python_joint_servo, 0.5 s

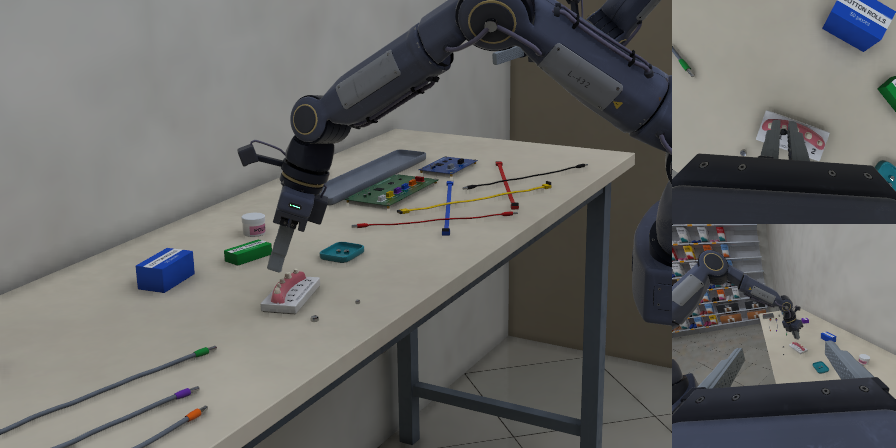R joints 30 11 7 125 73 73 38, 401 -138 296, 37 93 -7, 93 -37 0, 110. L joints 9 49 1 73 142 -41 37, 648 321 69, 31 13 -94, 39 -92 1, 10. Torso joints 521. Camera -107 1685 620, 41 -86 -30, -91 -42 -4
right.servo_j([0.521, 0.198, 0.114, 2.184, 1.275, 1.274, 0.670])
right.gripper.move(0.110)
left.servo_j([0.157, 0.857, 0.018, 1.266, 2.473, -0.711, 0.650])
left.gripper.move(0.010)
torso.move(0.521)

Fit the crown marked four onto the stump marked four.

left.servo_j([0.181, 0.877, -0.008, 1.269, 2.463, -0.680, 0.696])
left.gripper.move(0.000)
